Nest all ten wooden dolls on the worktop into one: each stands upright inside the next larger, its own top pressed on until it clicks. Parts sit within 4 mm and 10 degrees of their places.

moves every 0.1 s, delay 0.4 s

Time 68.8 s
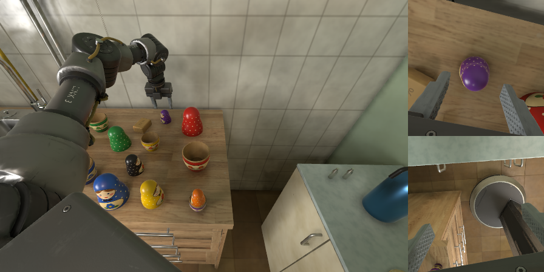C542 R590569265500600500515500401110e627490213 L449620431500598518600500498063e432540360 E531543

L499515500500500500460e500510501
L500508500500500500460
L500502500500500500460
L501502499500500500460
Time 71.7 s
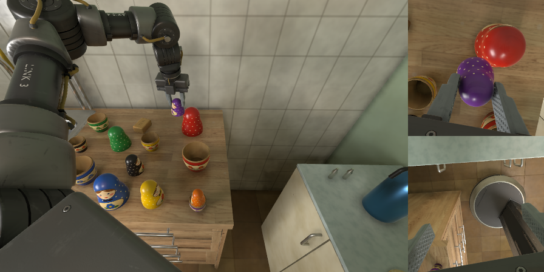C542 R590569265500600500515500401110e627491213 L472597401502598518599501487041e422520352 E531543

L537497451499506500500e525483496
L537498451499506500500e528488498
L536499452499506500500e531489498
L536501452499505500500e534490497
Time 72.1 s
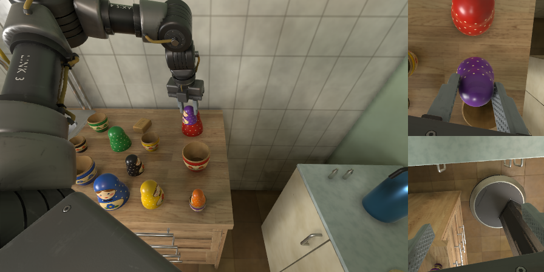C542 R590569265500600500515500401110e627491213 L487594380503598518598501479040e427513350 E531543

L535503452499505500500e537491496
L531504457499505500500e535493496
L526504464499504500500e531495496
L518504475499503500500e522497497
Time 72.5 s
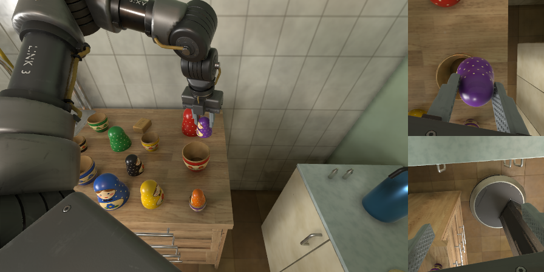C542 R590569265500600500515500401110e627491213 L501593362505598518596501471040e438507349 E531543

L511505484
L506503492
hold
L500500500500501499500
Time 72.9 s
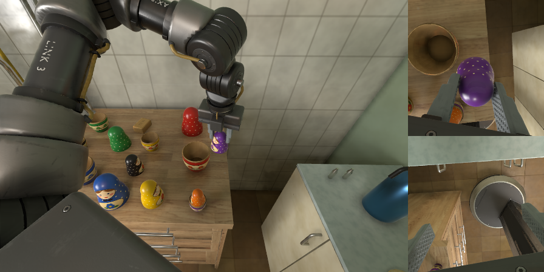C542 R590569265500600500515500401110e627490213 L512594346505598517594501466040e451504348 E531543

hold
hold
hold
B500500503
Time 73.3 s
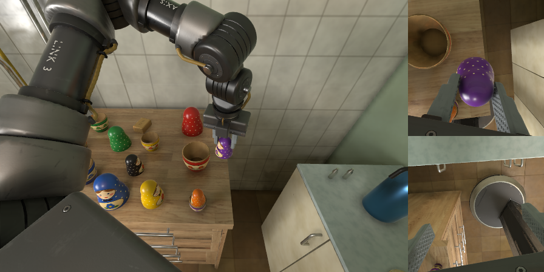C542 R590569265500600500515500401110e627490213 L515595343506598516594500465041e456503347 E531543

B500500514
B500500530
B500500546
R497499502 L497500501 B500500558
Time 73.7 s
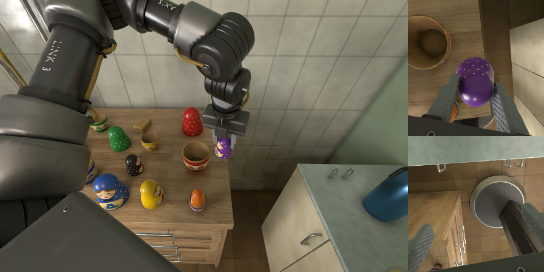C542 R590569265500600500515500401110e627490213 L515595343507598516593500464041e456504347 E531543

B500500568
R498500502 L498500500500499500500 B500500573
B500500575
B500500572
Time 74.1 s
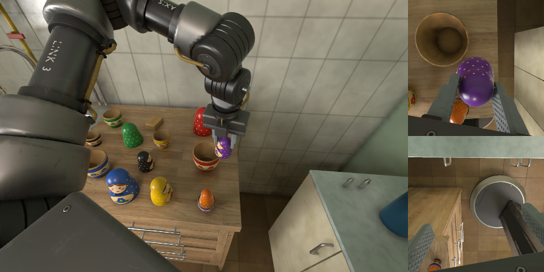C542 R590569265500600500515500401110e626491210 L515595343506598517593500464040e458504348 E531543

B500500566
R500499499 B500500555
B500500543
R501500498 L501499499 B500500528
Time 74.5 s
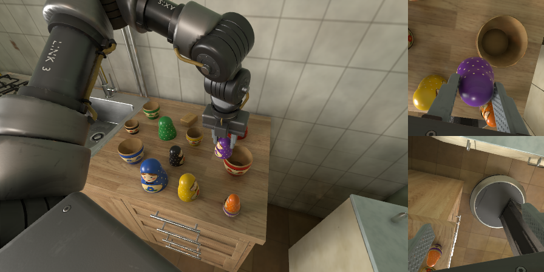C542 R590569265500600500515500401110e627490213 L514595343506598516594500465040e455504347 E531543

L502499499 B500500513
R502500498 L503499499
hold
R501500499 L501500500500501500500
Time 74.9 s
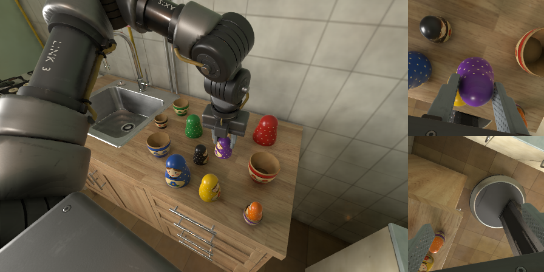C542 R590569265500600500515500401110e627490211 L515595343506598516594500465040e457504347 E531543

L499500500
hold
hold
hold
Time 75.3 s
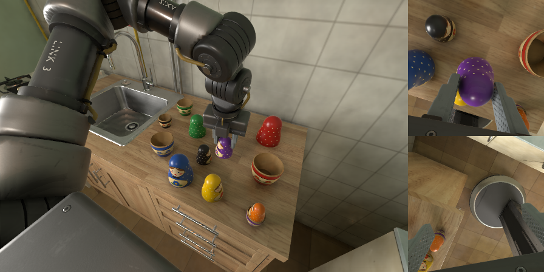C542 R590569265500600500515500401110e627490213 L515595343506598517594500465040e456504347 E531543

hold
L504501493
L508502486500501500500
L515506475500503500500
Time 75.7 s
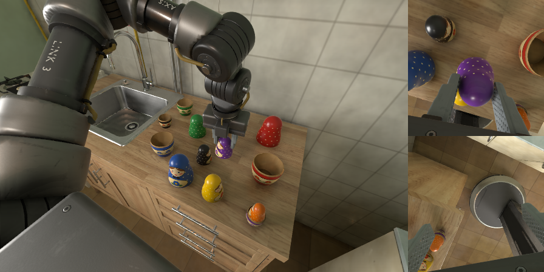C542 R590569265500600500515500401110e627491213 L515595343506598516593500464040e456504347 E531543

L521509465500504500500
L527511457500504500500
L529512454500504500500
L529513453500504500500e550500480
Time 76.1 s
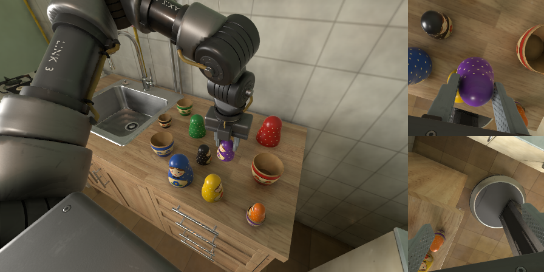C542 R590569265500600500515500401110e627491213 L517595340507598517593500463040e458503346 E531543

L527513454499504500500
L524511460499503500500
L520509466500503500500
L514507476
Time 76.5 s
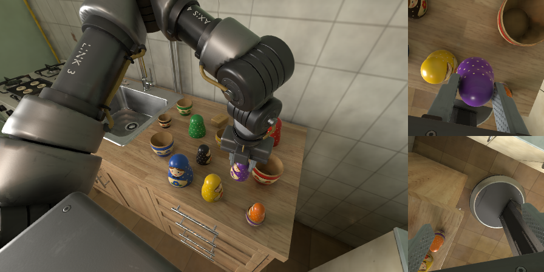C542 R590569265500600500515500401110e627490213 L527600323507598516591500458040e473504343 E531543

L509505484500502500500
L505502492
hold
hold
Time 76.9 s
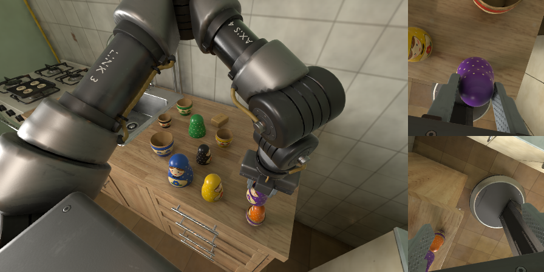C542 R590569265500600500515500401110e627490213 L536604308508598516589501454040e491505335 E531543

hold
hold
hold
hold
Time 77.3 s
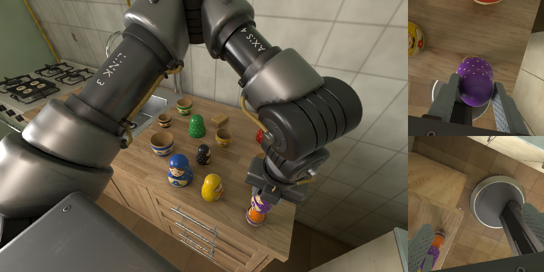C542 R590569265500600500515500401110e627490213 L538605305508598516588501453041e496506332 E531543

L499500500
hold
L499499500
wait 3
L500508500
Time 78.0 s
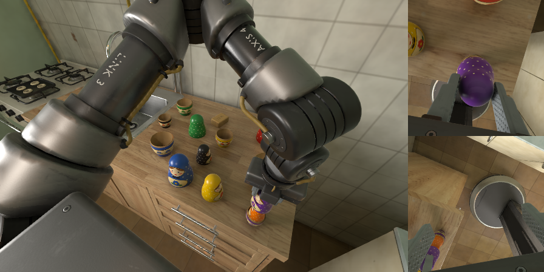C542 R590569265500600500515500401110e627490213 L538605305508598516588500453040e495506332 E531543

L500516499
L500526499
L500531500500500499500
L499530500e512521504
L499523500
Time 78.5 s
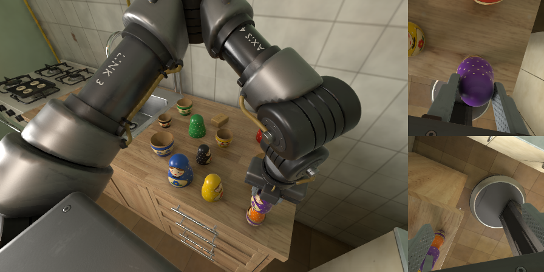C542 R590569265500600500515500401110e627490213 L538605305508598516588500453040e496506332 E531543

L500516499
L500513500
L500508500
hold
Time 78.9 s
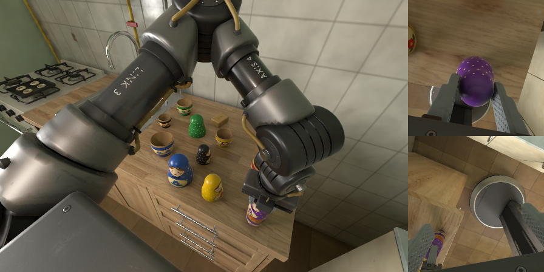C542 R590569265500600500515500401110e627490213 L538617305508598516588500453040e500514334 E531543

hold
hold
L500496500
L499486501
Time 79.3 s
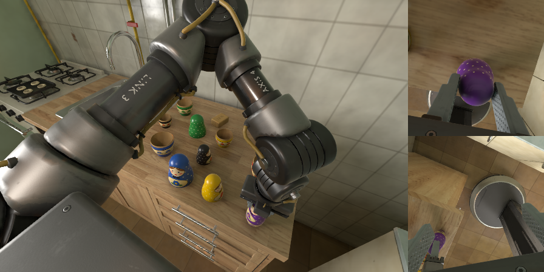C542 R590569265500600500515500401110e627491213 L538621305509598516588500453041e503518335 E531543

L496471506
L491461511
L483458521
L476461530e450471513
L471468539e444478516
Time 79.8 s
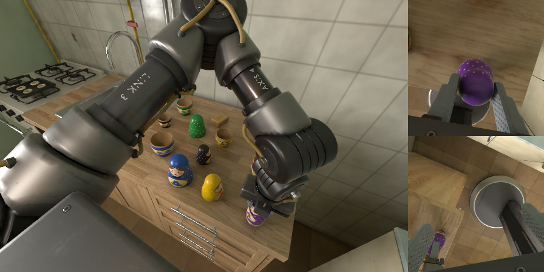C542 R590569265500600500515500401110e627490213 L538619305509598516588500453041e501516334 E531543

L468476542e443486517
L467481544e442494518
L466484545e443498515
L465488545e445502513
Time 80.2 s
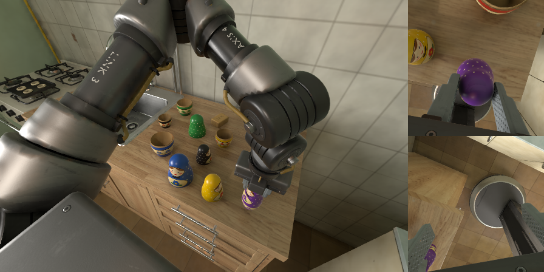C542 R590569265500600500515500401110e627491213 L532604313509598516588500453041e487505338 E531543

L465491546e446505511
L465493546e449508509
L465495547e452510506
L465497546e454511504
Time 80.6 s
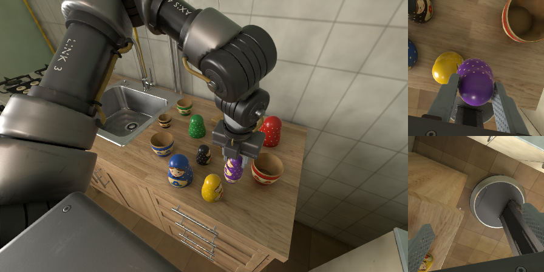C542 R590569265500600500515500401110e627491213 L519596329509598515588499453041e464502344 E531543

L465498546
L465498547
L465500547
L465501546
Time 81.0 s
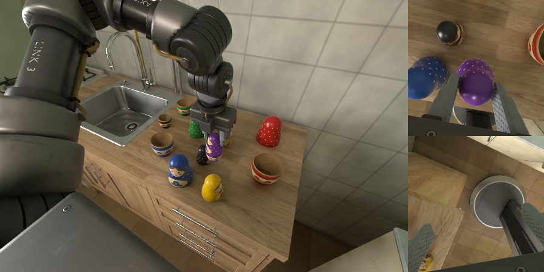C542 R590569265500600500515500401110e627491213 L506593347509598515588499453041e443505348 E531543

L465503546e474511499
L465503547e478509498
L465504547
L465505546
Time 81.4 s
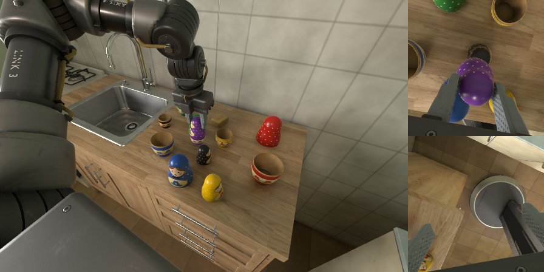C542 R590569265500600500515500401110e627491213 L492592366509598515588499453041e427510349 E531543

L465507546
L465508547
L466509546
L467510545e505508505
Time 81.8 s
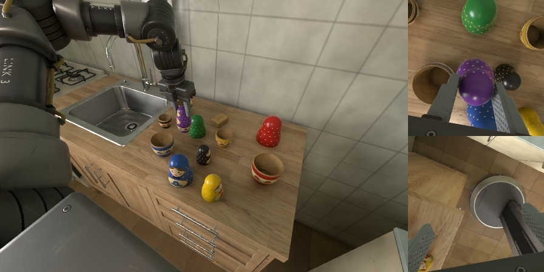C542 R590569265500600500515500401110e627491213 L478594384509599515588499453041e417515349 E531543

L469511544e508511507
L473513538e509515509
L478514531e510516510
L485513522e507514507
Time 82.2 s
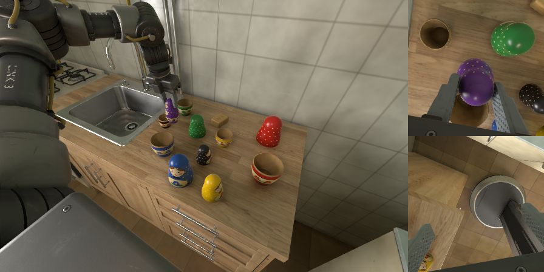C542 R590569265500600500515500401110e627491213 L464597402509599515588499453041e414520350 E531543

L492511513e505511505
L497507505
hold
hold
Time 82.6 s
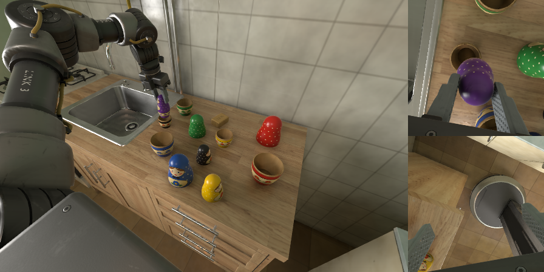C542 R590569265500600500515500401110e627491213 L452602417509599515588499453041e417525353 E531543

hold
L501499500500499500500
hold
hold
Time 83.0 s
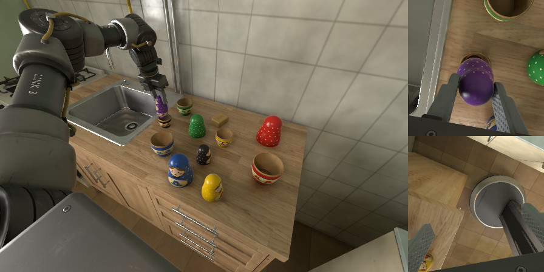C542 R590569265500600500515500401110e627490213 L450605420509598515588500453041e418528354 E531543

hold
hold
L501505500
L502511501500500501500
L502520501
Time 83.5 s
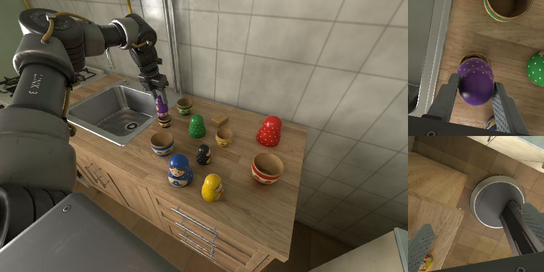C542 R590569265500600500515500401110e627490213 L450605420508598516589500454041e419528354 E531543

L501525501e497519504
L500525500
L499521500
L500516500
L500512499501500500517
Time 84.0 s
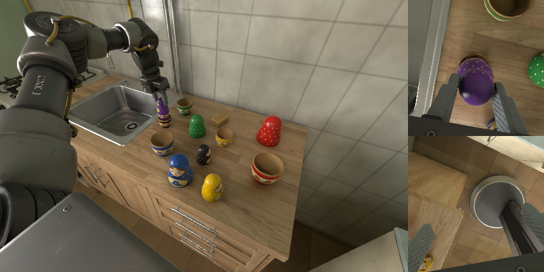C542 R590569265500600500515500401110e627490213 L451609421508599515589500454041e420530355 E531543

hold
L500502499
L500500500
hold
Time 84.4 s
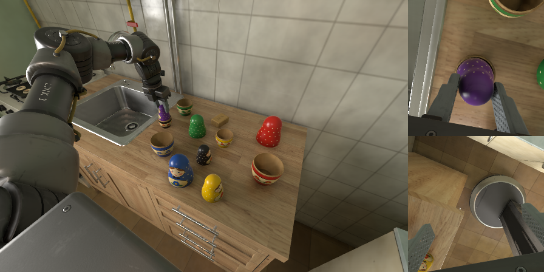C542 R590569265500600500515500401110e627491213 L451618421508599515589500454041e419536356 E531543

hold
hold
L500491500
L501482499500500500514
